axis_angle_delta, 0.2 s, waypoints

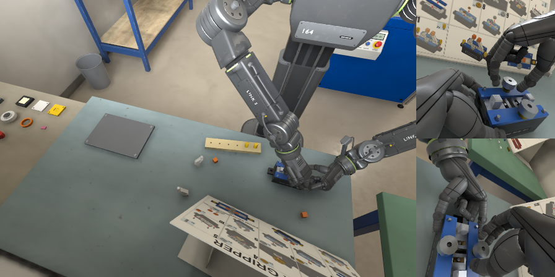R 536 -2 62, 0 -2 -100, 49 87 -2, 28, tips 12 19 105, 20 59 105, 6 59 105, -8 34 54, -18 33 49. L 511 34 30, 0 -85 -53, -100 0 0, 35, tips 13 -7 104, 13 -72 105, 5 -37 52, -8 -36 47, -18 -36 43. Base. Camera 855 -162 677, -52 -17 -84, -30 95 -1

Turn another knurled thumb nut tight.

right position: 0.0 -0.1 0.1; rotation: 0.04 -0.02 1.00 14.5; gripper: 2.8; thumb: 0.0 0.1 0.0; index: 0.0 -0.1 0.0; middle: 0.0 -0.1 0.0; ring: 0.0 0.0 0.1; little: 0.0 0.0 0.0
left position: 0.0 0.0 0.0; rotation: 0.87 0.02 0.49 0.3; gripper: 2.0; thumb: 0.1 -1.4 -0.1; index: 0.1 1.5 -0.1; middle: 0.0 0.0 0.0; ring: -0.1 0.1 0.0; little: 0.1 0.1 0.0
base: 0.0 0.0 0.0
